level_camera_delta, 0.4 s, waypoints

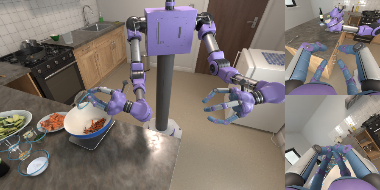R -269 430 582, -93 -27 24, -24 96 16, 2, tips 0 -11 178, 11 -1 178, 0 11 179, -10 2 179. L 292 486 506, -94 34 2, -22 -67 71, 61, tips 0 40 179, 40 1 178, 0 -40 179, -40 0 178. Camera 1579, -2 61 79, 100 4 0

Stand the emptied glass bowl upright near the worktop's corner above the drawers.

R538503463481491458498t499521485i471504480m500466475r533498474 L500500500i500500500m499500500r500500500
